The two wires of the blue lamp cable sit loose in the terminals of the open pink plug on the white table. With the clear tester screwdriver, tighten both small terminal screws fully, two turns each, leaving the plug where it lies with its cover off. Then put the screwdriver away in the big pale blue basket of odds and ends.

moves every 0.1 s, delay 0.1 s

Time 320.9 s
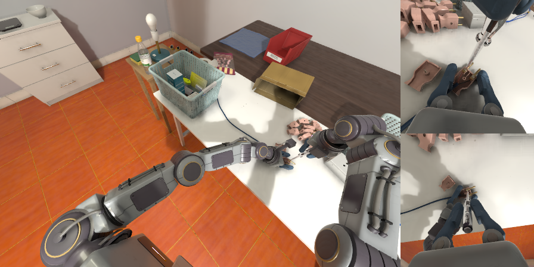C560 R595613294506599508567502426012e563574230 L593637293588547492490500400038e490595276

R499501500500498500500
R499501500500504500500
R499501500500503500500
R499501500500497500500
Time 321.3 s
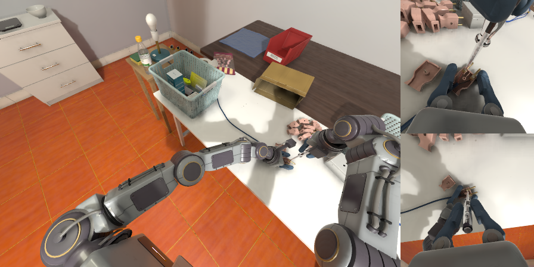C560 R594614294507599508567501426012e563574230 L593637293588547492490500400038e490595276

R499501500500496500500
R500501500500500500500
hold
hold
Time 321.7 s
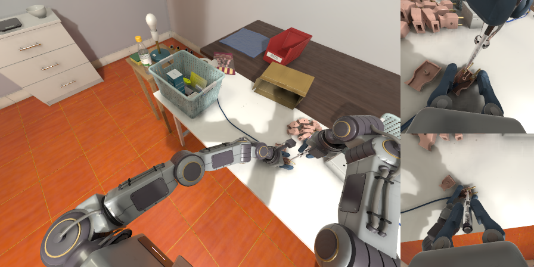C560 R594614294507599508568501427012e563574230 L593637293588547492490500400038e490595276

hold
R500501499501511501500
R501501499501524502500
R501501498502540503500
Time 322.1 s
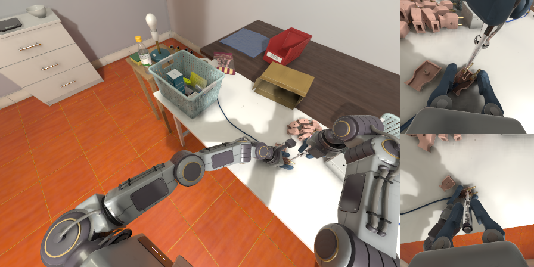C560 R594614294507599508565501424012e563574230 L593637293588547492490500400038e490595276

R501502498502552503500
R501502497502559503500
R500502496502561504500
R500502496502561504500
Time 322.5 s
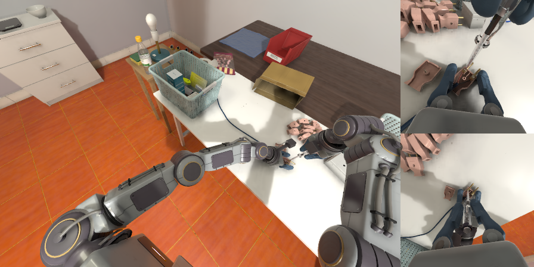C560 R595614293507600507516505401012e561570230 L593637293588547492490500400038e490595276

R499502496502561504500
R498502496501562504500
R497502497502562504500
R497502497502562504500
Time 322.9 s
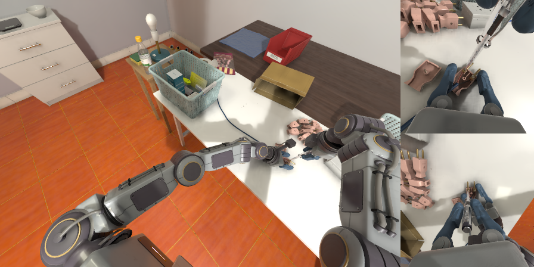C560 R595614292506600504445507417012e559566230 L593637293588547491490500400038e490595276

R497502498502561504500
R497501499502562504500
R496501499502560504500
R497501500502553504500e496513506
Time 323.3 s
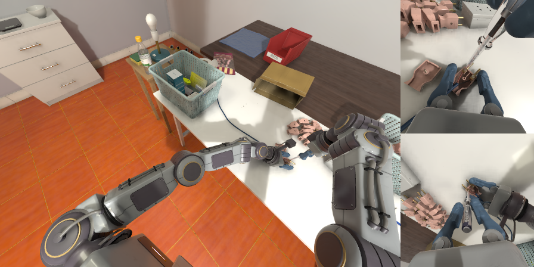C560 R594614291504600503403505475012e557566231 L593637293588547491490500400038e490595276

R497501500502542503500
R498501500501526502500
hold
hold
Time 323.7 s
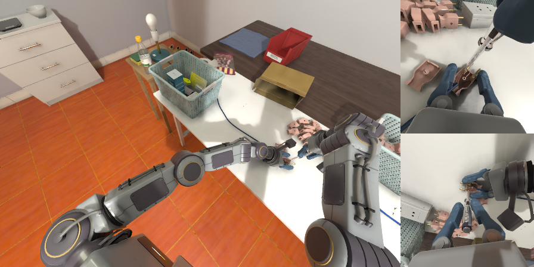C560 R593614291503600503404501529012e556570232 L593637293588547492490500400038e490595276

hold
hold
R499501500500510501500
R499501500501522502500
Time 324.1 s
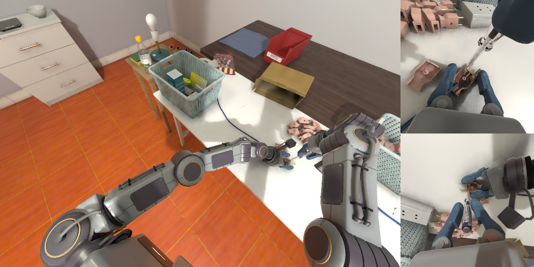C560 R593614291502600503405501532012e556570233 L593637293588547492490500400038e490595276

R498501501501536502500
R498501501502547503500
R498501502502554503500
R498501503502556503500
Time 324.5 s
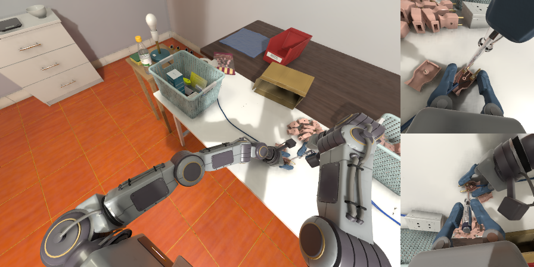C560 R592614291501600504423499564012e556573234 L593637293588547492490500400038e490595276

R499501503502557503500
R499501503502557503500
R500501503503557504500e501499500
R500501503503557504500
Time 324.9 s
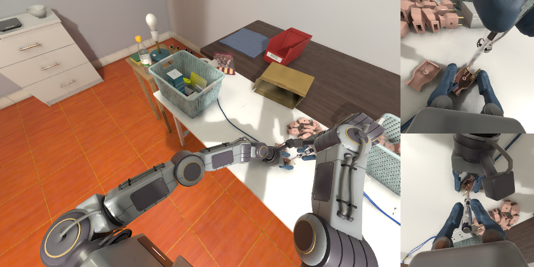C560 R592614292500600506481495598012e556576234 L593637293588547492490500400038e490595276

R501501503502557503500e500496499
R501501503502556503500
R501501502502549503500
R502501501502539502500e500499500
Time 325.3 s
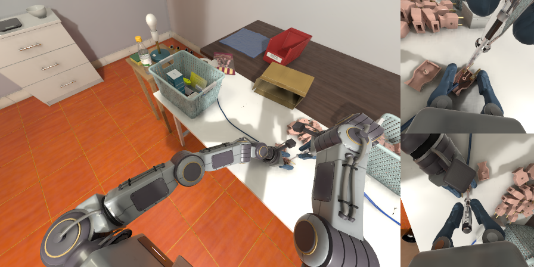C560 R592614293501600508547493588012e555575234 L593637293588547492490500400038e490595276

R501501501501524501500
hold
hold
hold
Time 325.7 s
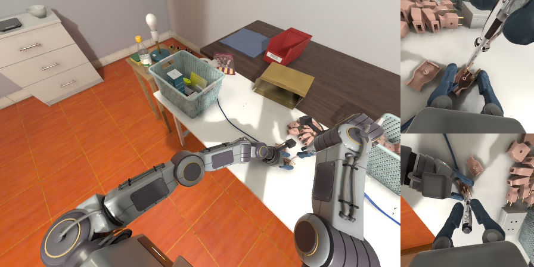C560 R592614294502600509575493566012e555575234 L593637293588547492490500400038e490595276

hold
R500500500500494500500
R500499500499489499500
R500498500499488499500
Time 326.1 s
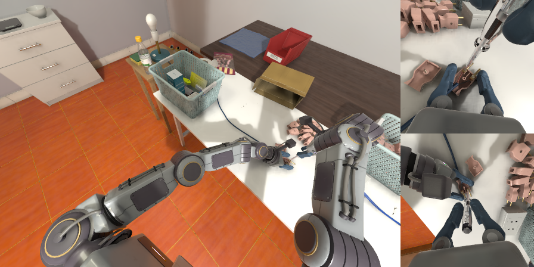C560 R592614294502600509573493568012e555575234 L593637293588547492490500400038e490595276

R500496499500489499500
R499496499500484499500
R499498499499474499500
R499500498498460498500
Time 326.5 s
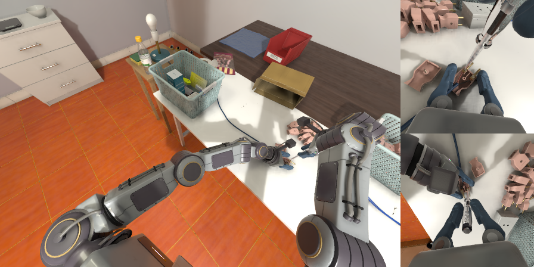C560 R592613294502600509561492579012e555573234 L593637293588547492490500400038e490595276

R499500497498449497500
R499500497498443497500
R499500497498440497500
R500500497498440497500
